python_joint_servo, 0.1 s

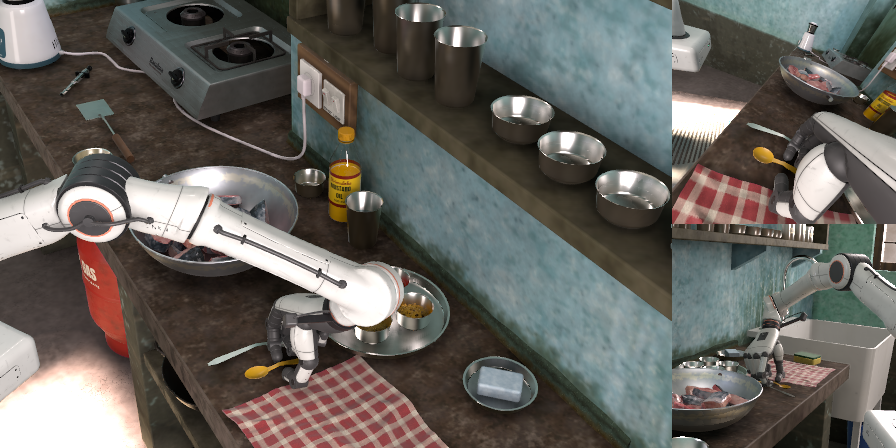R joints 63 59 58 -14 116 -156, 379 -474 799, -23 15 -96, 58 82 -1, 13, tips 24 42 154, 24 91 156, 9 62 105, -14 57 93, -30 55 85. Torso joints 454. Camera -538 -1079 1896, 71 39 -58, 50 -87 2
arm.servo_j([1.106, 1.022, 1.013, -0.237, 2.019, -2.727])
arm.gripper.move(0.013)
arm.move_thumb(0.024, 0.042, 0.154)
arm.move_index(0.024, 0.091, 0.156)
arm.move_middle(0.009, 0.062, 0.105)
arm.move_ring(-0.014, 0.057, 0.093)
arm.move_little(-0.030, 0.055, 0.085)
torso.move(0.454)

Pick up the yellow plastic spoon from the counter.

arm.servo_j([1.103, 1.026, 1.015, -0.231, 2.010, -2.722])
arm.move_thumb(0.025, 0.041, 0.155)
arm.move_index(0.025, 0.092, 0.157)
